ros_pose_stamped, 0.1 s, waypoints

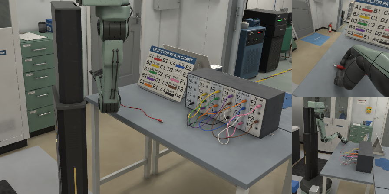R 187 595 -1, -16 38 -91, 92 39 0, 13, tips 23 34 129, 23 79 130, 8 52 90, -13 48 80. Base. Camera -266 -1411 831, 32 87 -37, 95 -32 4
pose: {position: {x: 0.1869, y: 0.5951, z: -0.0013}, orientation: {x: -0.542, y: -0.814, z: -0.117, w: 0.175}}
gripper: {position: 0.0131}
thumb: {thumb_x: 0.0226, thumb_y: 0.0335, thumb_z: 0.1292}
index: {index_x: 0.0231, index_y: 0.0792, index_z: 0.1304}
middle: {middle_x: 0.0081, middle_y: 0.0523, middle_z: 0.0896}
ring: {ring_x: -0.0132, ring_y: 0.0483, ring_z: 0.0798}
base: {forward: 0.0000, left: 0.0000, turn_left: 0.000}

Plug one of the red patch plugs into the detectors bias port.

pose: {position: {x: 0.1870, y: 0.5948, z: -0.0006}, orientation: {x: -0.543, y: -0.814, z: -0.115, w: 0.171}}
gripper: {position: 0.0114}
thumb: {thumb_x: 0.0216, thumb_y: 0.0356, thumb_z: 0.1281}
index: {index_x: 0.0231, index_y: 0.0772, index_z: 0.1304}
middle: {middle_x: 0.0081, middle_y: 0.0524, middle_z: 0.0898}
ring: {ring_x: -0.0132, ring_y: 0.0483, ring_z: 0.0799}
base: {forward: -0.0001, left: 0.0000, turn_left: 0.000}
